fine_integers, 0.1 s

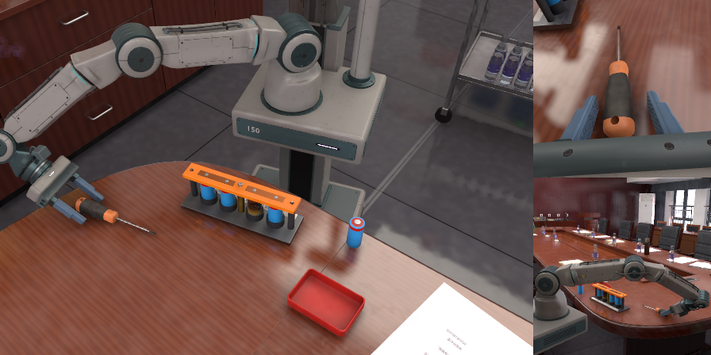R 545 -322 781, 3 82 -58, 100 -4 -1, 58. Camera 1170 320 1682, -67 -23 -71, -33 94 0
54541,-32213,78059,-16851,-16120,-8646,5807

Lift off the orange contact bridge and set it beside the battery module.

54557,-32191,78087,-16857,-16142,-8626,5807
